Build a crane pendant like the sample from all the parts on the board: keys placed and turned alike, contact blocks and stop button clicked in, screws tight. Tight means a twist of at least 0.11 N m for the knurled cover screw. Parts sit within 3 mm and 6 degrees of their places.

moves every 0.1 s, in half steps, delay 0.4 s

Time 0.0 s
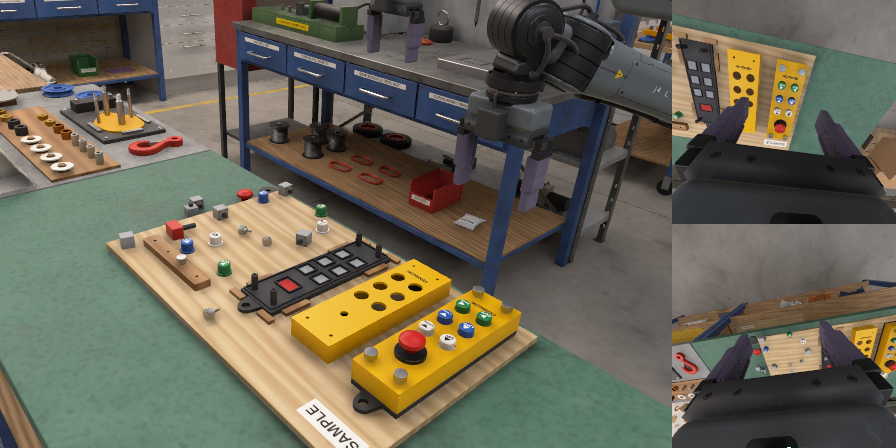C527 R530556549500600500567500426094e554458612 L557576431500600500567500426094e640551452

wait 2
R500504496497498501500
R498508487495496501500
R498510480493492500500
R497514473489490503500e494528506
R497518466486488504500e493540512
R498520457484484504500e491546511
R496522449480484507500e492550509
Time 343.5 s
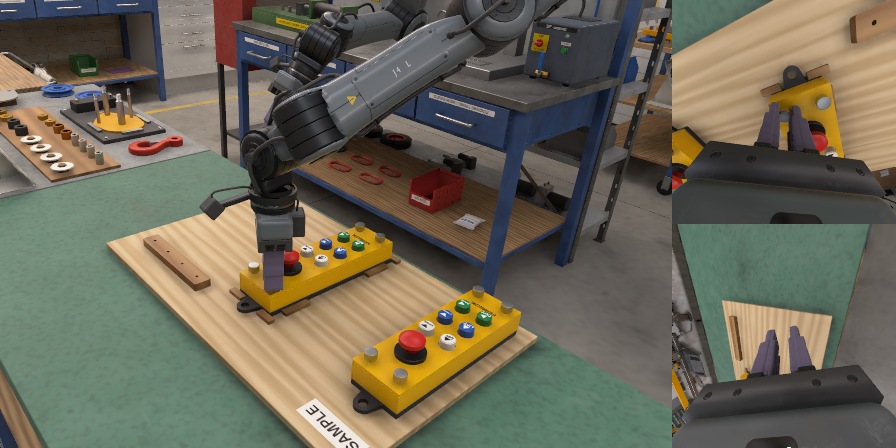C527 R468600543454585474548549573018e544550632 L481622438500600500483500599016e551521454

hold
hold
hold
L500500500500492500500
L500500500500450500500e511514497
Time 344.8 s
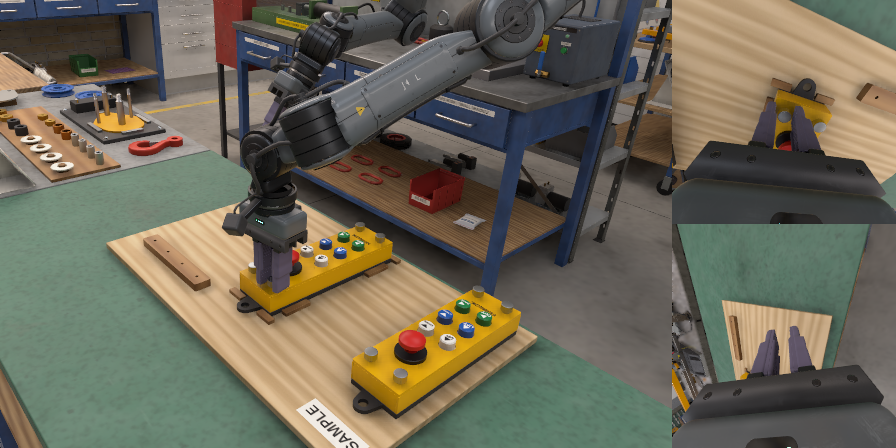C527 R468600543454585474548549573018e544550632 L481621438500600500416500555024e555526454

L502502501500386500500
L499500502498386499500
L500500500498386499500
L500500500500386500500
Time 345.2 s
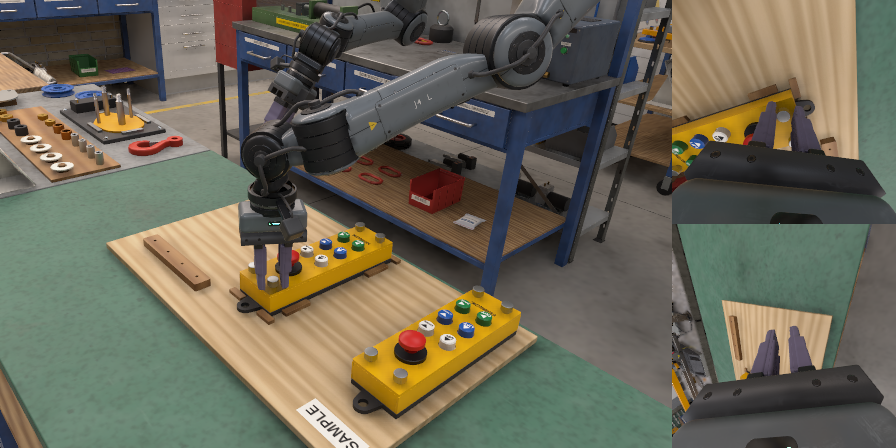C527 R468600543454585474548549573018e544550632 L481621438500600500409500458024e562536459

L500500500499384502500
L497500501499384502500
L500500500500386500500e478486526
L498498499498386499500
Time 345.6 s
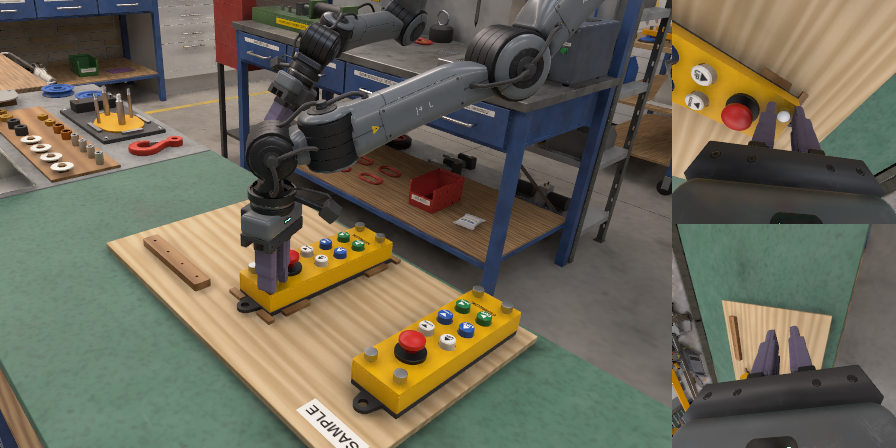C527 R468600543454585474548549573018e544550632 L481622438500600500476500403024e563539466

L498500499498386499500
L500500500500386500500
L501500498500384500500
L500500500500384500500
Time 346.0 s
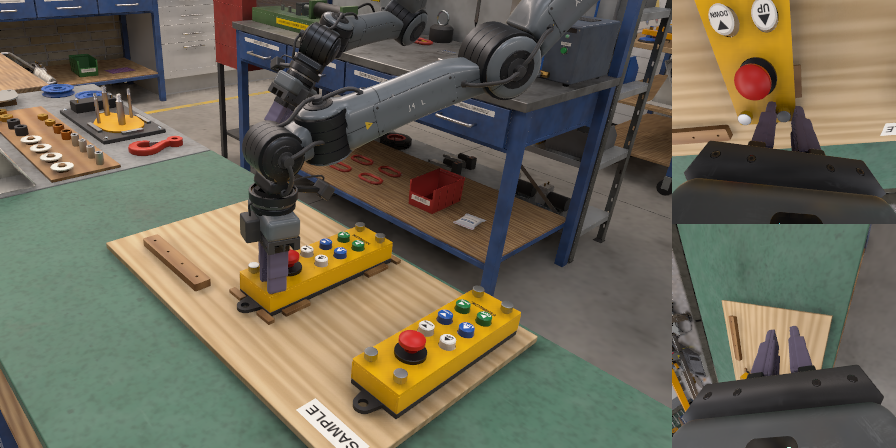C527 R468600543454585474548549573018e544550632 L481621438499600500561501421024e559537471

L500498500500386500500
L500498500500386500500
L500500500501386498500
L500500500501384498500e482472487
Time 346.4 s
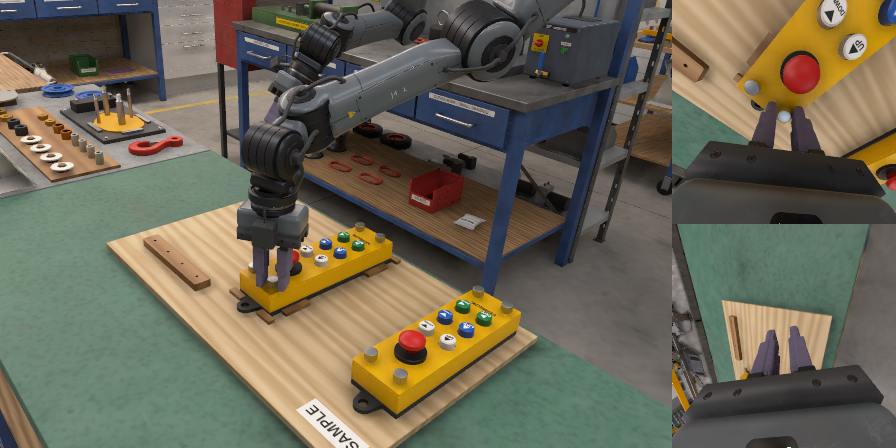C527 R468600543454585474548549573018e544550632 L481622438499600500599501488024e554532473

L500498500498384499500
L501500503500386500500
L498500499500386500500e497490494
L499500497500384500500
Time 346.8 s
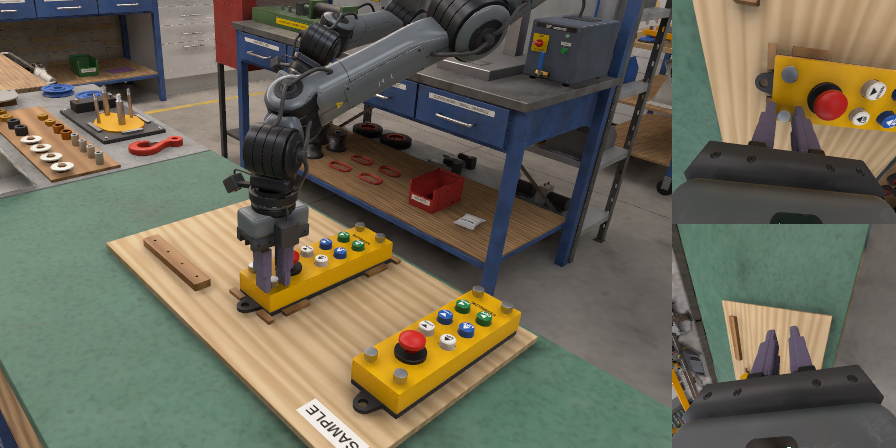C527 R468600543454585474548549573018e544550632 L481622438500600500564500577024e547523471

L502500501500392500476e501502503
L499498502500434500500
L500502500500478500500
L499500497
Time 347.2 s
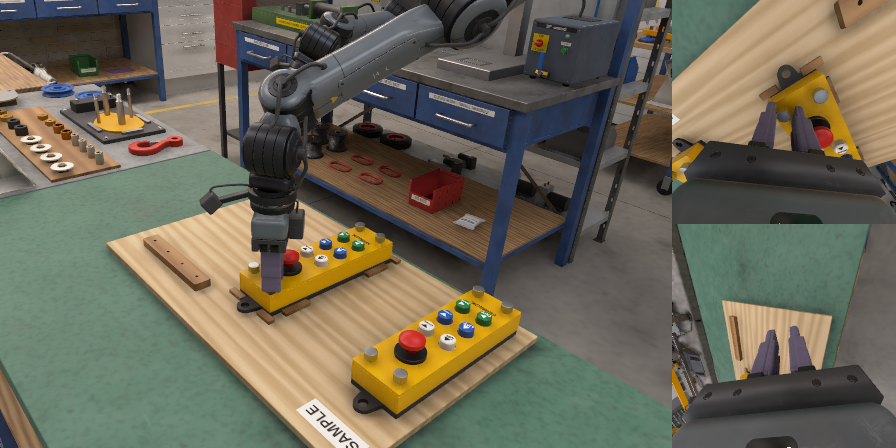C527 R468600543454585474548549573018e544550632 L481621438500600500491500600024e546521470

hold
hold
L500498500500508500500
L500498500500550500500
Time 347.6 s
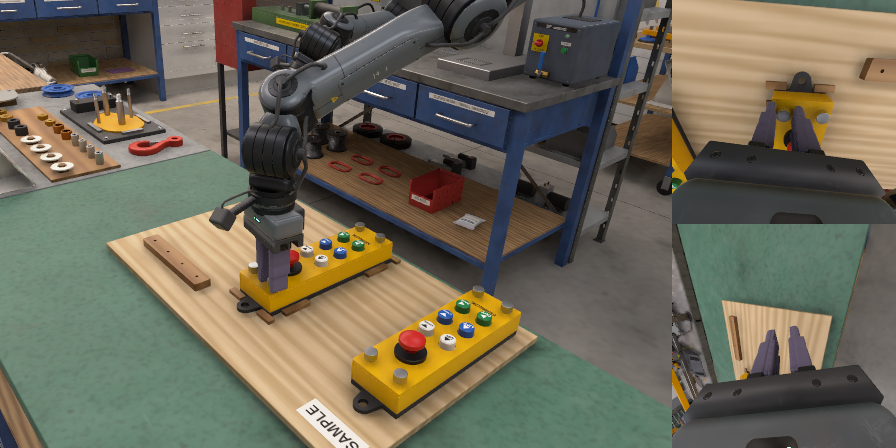C527 R468600543454585474548549573018e544550632 L481622438500600500443500582023e546521470

L500498500500594500500
L500500500500612500500e515526514
L497500501500616500500
L498498499500616500500
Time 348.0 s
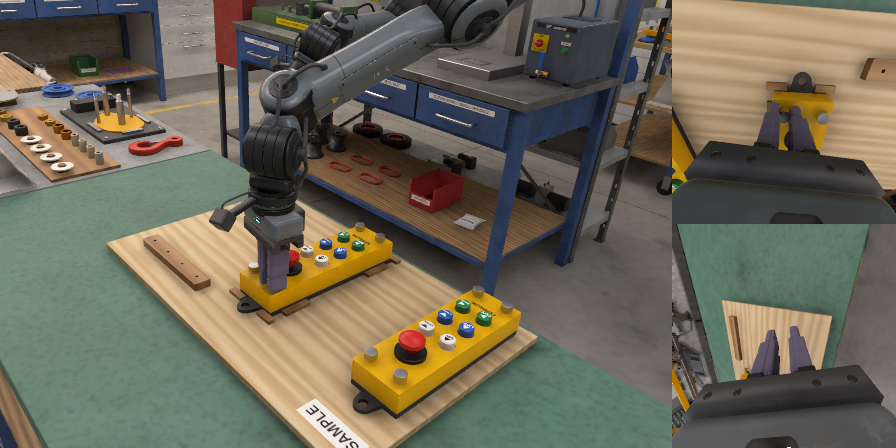C527 R468600543454585474548549573018e544550632 L481622438500600500445500583016e546521470

L498498499500616500500
L498500499500616500500e530538504
L498498499500616500500
L501498498499616502500
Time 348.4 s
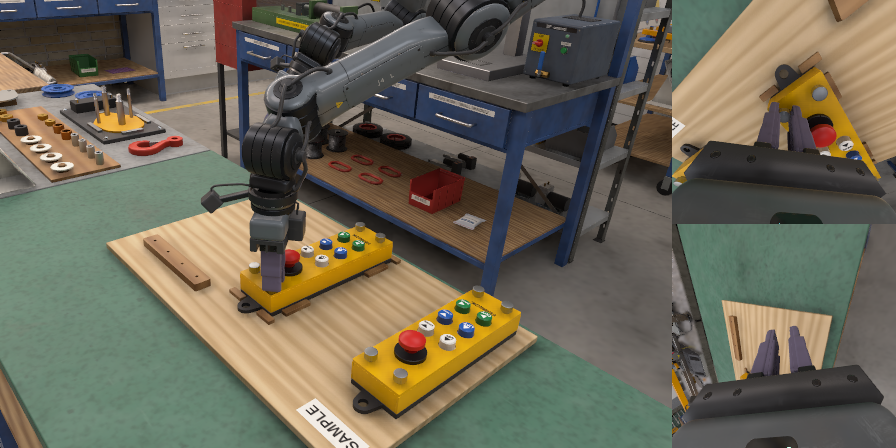C527 R468600543454585474548549573018e544550632 L481622438500600500521500598016e549526472

L499500497500614500500
L498500499500614500500
L498500499500616500500
L498500499500616500500
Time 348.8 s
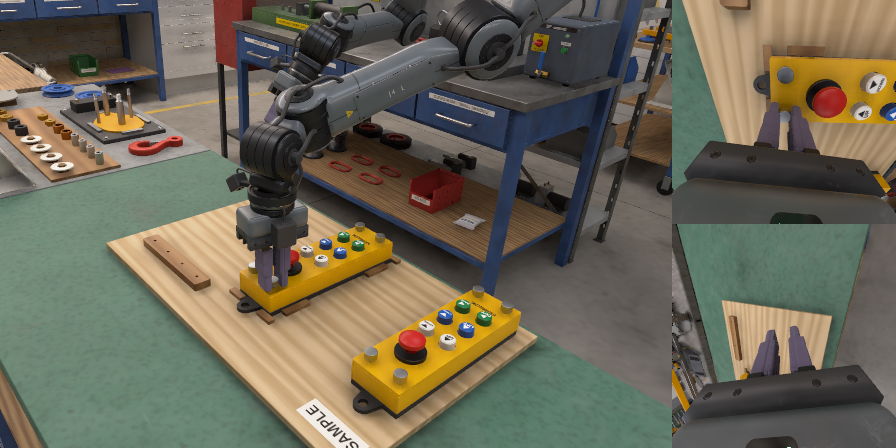C527 R468600543454585474548549573018e544551632 L481622438500600500590500544016e555533473

L499500497500614500500
L499500497500614500500
L499500497500616500500
L498500499500616500500
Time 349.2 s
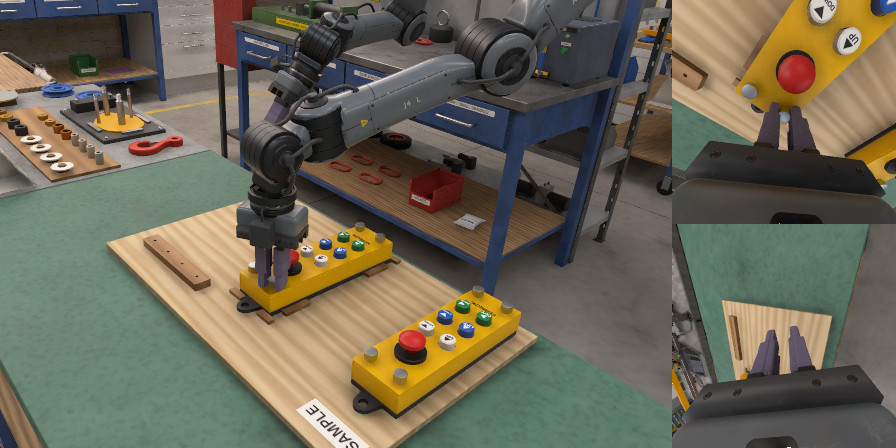C527 R468600543454585474548549573018e544550632 L481622438500600500590500457016e561538470

L498500499500614500500
L498500499500614500500
L498500499500616500500
L498500499500616500500
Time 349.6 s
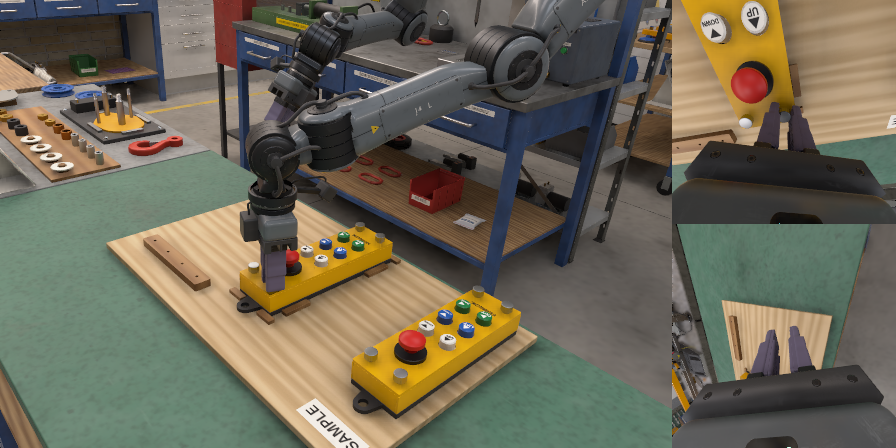C527 R468600543454585474548549573018e544550632 L481622438500600500523500403016e563539464

L498500499500614500500
L500500500500614500500
L500500500500614500500
L500500500500616500500
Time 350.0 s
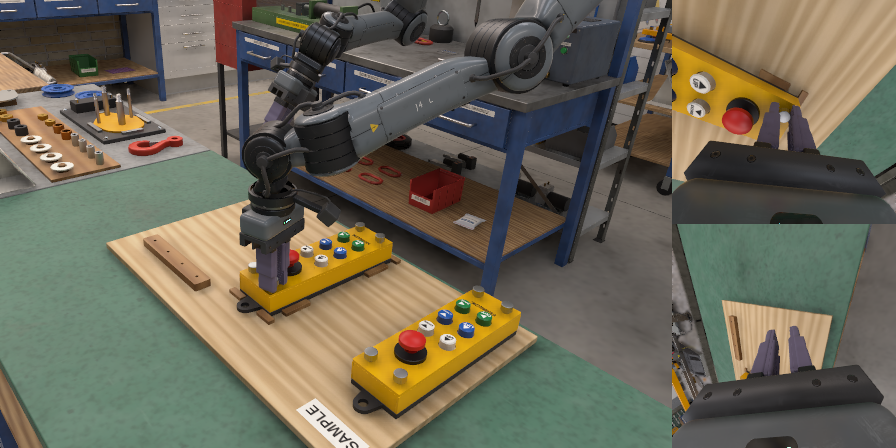C527 R468600543454585474548549573018e544550632 L481622438500600500438500421016e561534458

L500500500500616500500
L500500500500616500500e484478504
L500498500500614500500e492490502
L500500500500604500500e500500500
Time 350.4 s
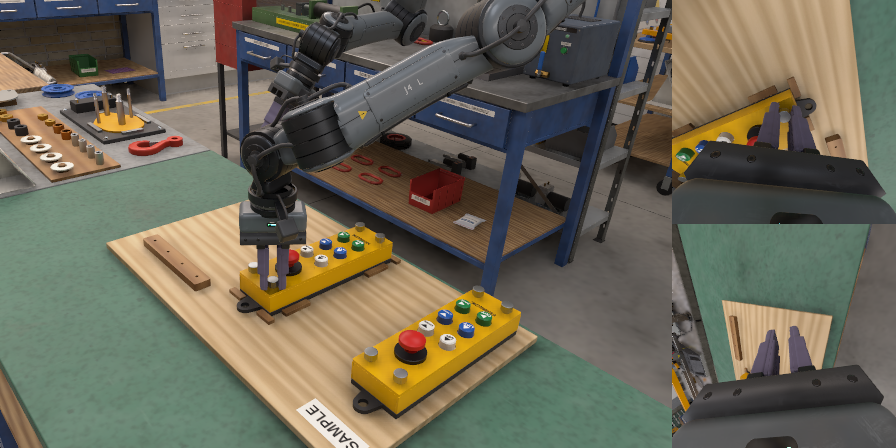C527 R468600543454585474548549573018e544550632 L481622438500600500400500498016e555526454

L499500497500588500500
L500500500500562500500
L501500498498540499500
L501500498500522500500
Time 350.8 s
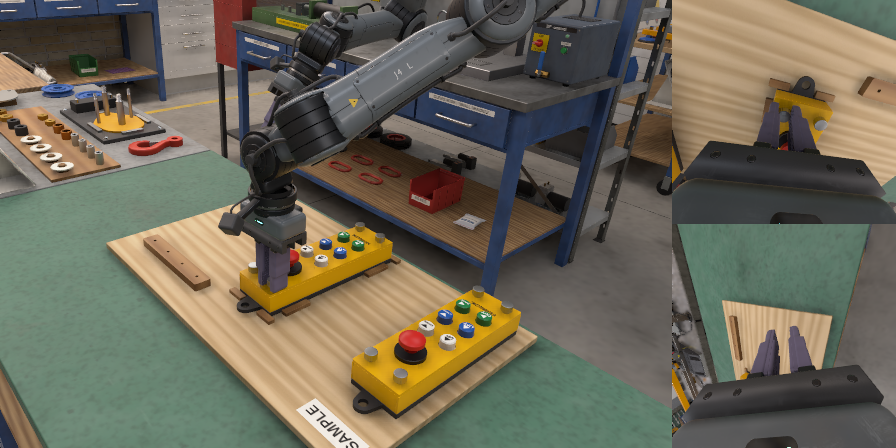C527 R468600543454585474548549573018e544550632 L481622438500600500435500576017e552521454

hold
hold
L501500498500508500500e506508497
L501500498500514500500e509510496
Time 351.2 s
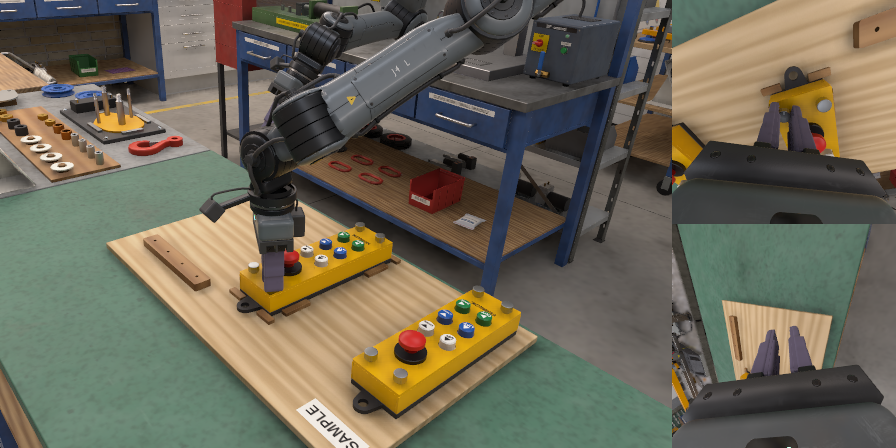C527 R468600543454585474548549573018e544550632 L481622438500600500482500598017e550520454

L501500498498510499500
hold
hold
R500500500500500500540 L500500500500502500510
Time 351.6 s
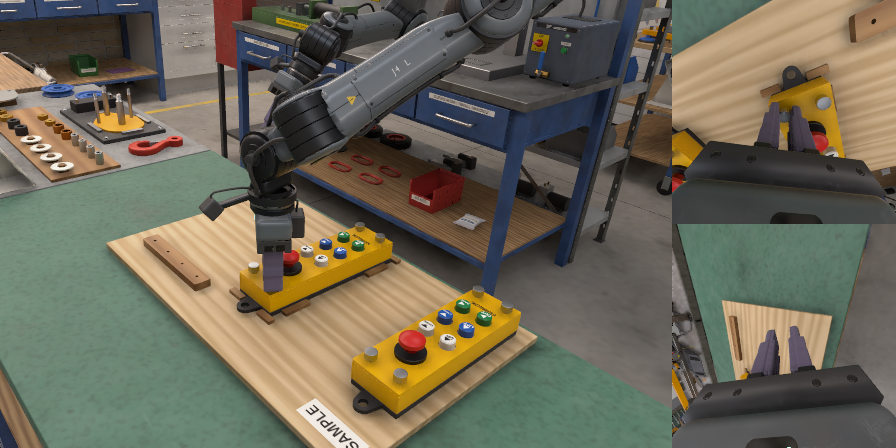C527 R468600543454585474548549573018e544550632 L481622438500600500487500599016e551521454

R500500500500500500540
R500500500500500500540
R500500500500500500540
R500500500500500500540
R500500500500500500540
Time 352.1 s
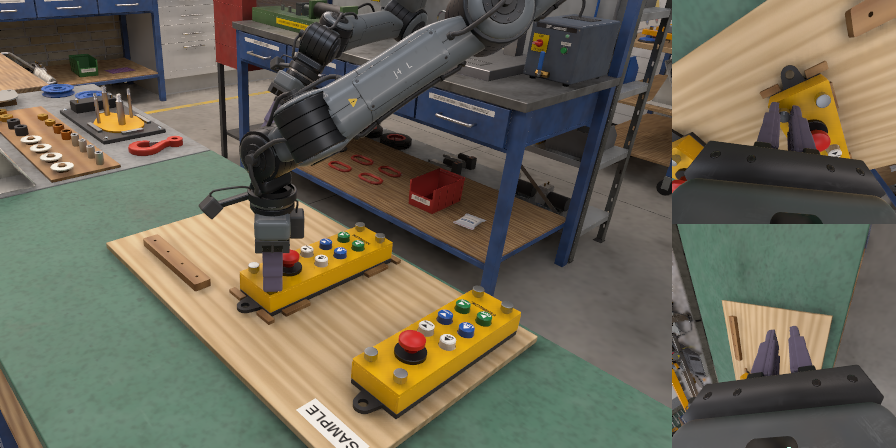C527 R468600543454585474548549573018e544550632 L481622438500600500490500600016e551521454

R500500500500500500540
R501500498500500500536
hold
R500500500
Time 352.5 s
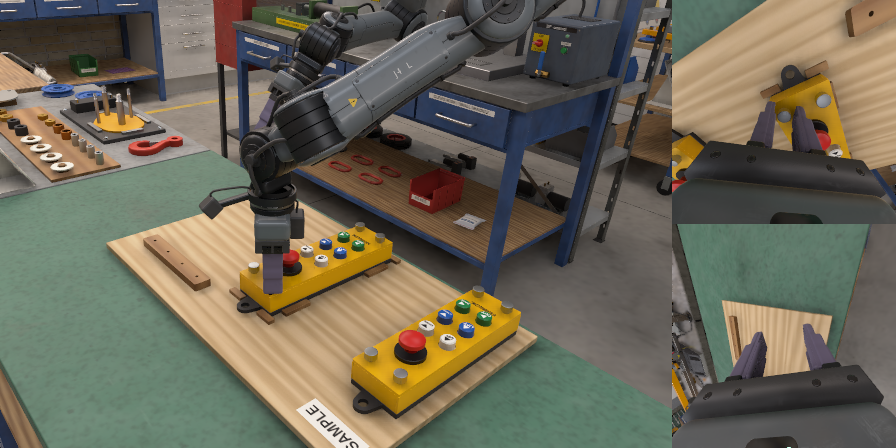C527 R468600543454585474548549573058e544550632 L481622438500600500490500600026e551521454

hold
hold
hold
hold
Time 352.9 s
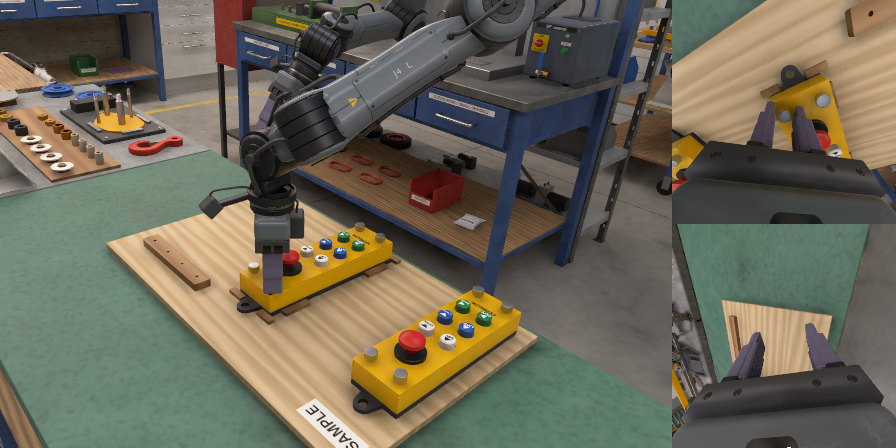C527 R468600543454585474548549573065e544550632 L481622438500600500491500600026e551521454

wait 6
L500490500
L500472500
L507456500502490504540
L522444502506472506540
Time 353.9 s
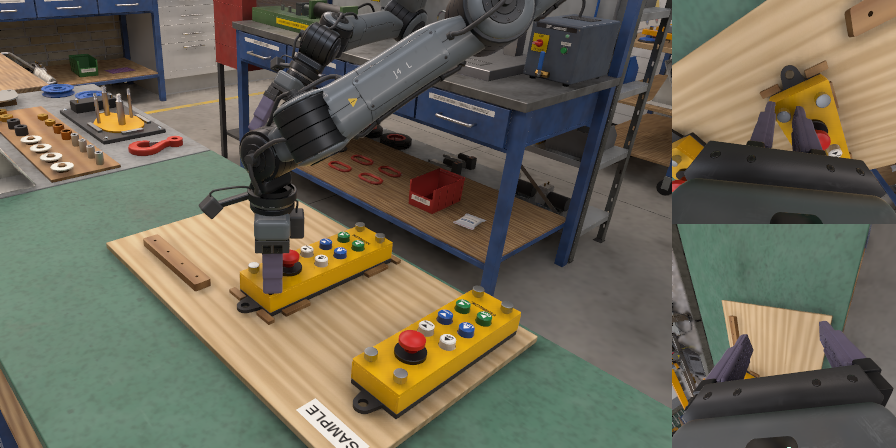C527 R468600543454585474548549573094e544550632 L481622438500600500491500600026e551521454

L537448496510454506540
L534468490515438509540
L527486486519428511540
L525496485524422510540
